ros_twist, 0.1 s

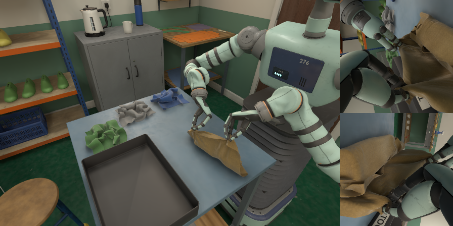R 500 -81 92, 69 15 -71, -21 98 0, 0, tips 13 30 105, 18 41 105, 2 38 105. L 470 50 137, 69 14 -71, -20 98 0, 0, tips 12 -31 105, 18 -40 105, 3 -37 105. Base. Camera 867 332 576, -41 -68 -60, -85 53 -1

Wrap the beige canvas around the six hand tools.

right_twist: {linear: {x: -0.007, y: 0.003, z: 0.021}, angular: {x: 0.00, y: 0.00, z: 0.00}}
right_gripper: {position: 0.000}
right_thumb: {thumb_x: 0.000, thumb_y: 0.000, thumb_z: 0.000}
right_index: {index_x: 0.000, index_y: 0.000, index_z: 0.000}
right_middle: {middle_x: 0.000, middle_y: 0.000, middle_z: 0.000}
left_twist: {linear: {x: -0.021, y: -0.007, z: 0.024}, angular: {x: 0.00, y: 0.00, z: 0.00}}
left_gripper: {position: 0.000}
left_thumb: {thumb_x: 0.000, thumb_y: 0.000, thumb_z: 0.000}
left_index: {index_x: 0.000, index_y: 0.000, index_z: 0.000}
left_middle: {middle_x: 0.000, middle_y: 0.000, middle_z: 0.000}
cmd_vel: {linear: {x: 0.000, y: 0.000}, angular: {z: 0.00}}
